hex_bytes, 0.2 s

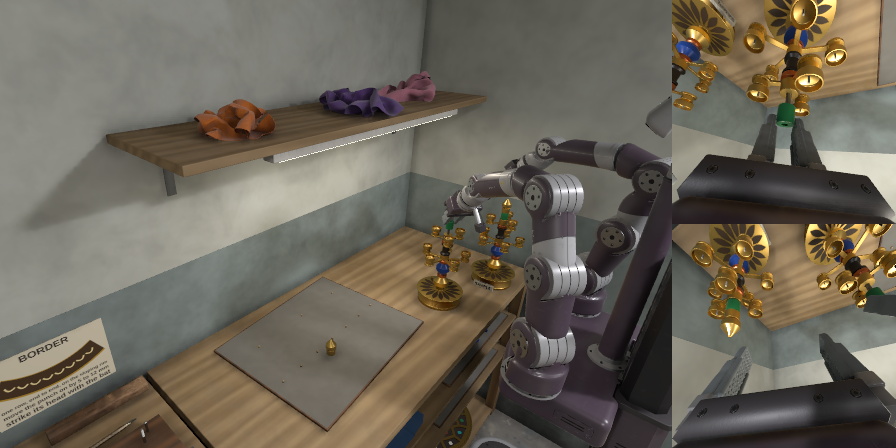R 539 465 1241, -34 79 51, -83 0 -55, 94. L 376 536 1174, -12 75 65, -98 0 -17, 23. Base. Camera 843, 1 43 90, 100 -2 0

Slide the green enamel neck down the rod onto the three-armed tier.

7FE7FD80480080080000081180F7F4800800800FF0800800800
